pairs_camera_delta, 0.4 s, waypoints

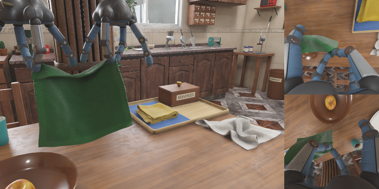R -291 -75 524, 0 95 30, -75 -20 63, 3, tips 0 -13 174, 116 0 177, -2 10 173, -116 0 177. L -88 -112 626, -4 98 19, 34 -17 93, 4, tips 0 12 175, 116 0 177, 5 -11 174, -116 0 177. Base. Camera 389, 0 -95 -30

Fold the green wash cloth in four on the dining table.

R: position x=-1 y=-8 z=-4 rotation rx=+0.1 ry=-2.1 rz=-0.6 grip=-3 thumb thumb_x=+0 thumb_y=+4 thumb_z=-2 index index_x=+0 index_y=+0 index_z=+0 middle middle_x=+2 middle_y=-5 middle_z=-3 ring ring_x=+0 ring_y=+0 ring_z=+0 | L: position x=-1 y=-8 z=-3 rotation rx=+0.6 ry=-2.0 rz=-0.6 grip=-4 thumb thumb_x=+0 thumb_y=-5 thumb_z=-2 index index_x=+1 index_y=+0 index_z=-1 middle middle_x=-5 middle_y=+8 middle_z=-5 ring ring_x=-1 ring_y=+0 ring_z=+0 | base forward=+0 left=+0 turn_left=+0.0
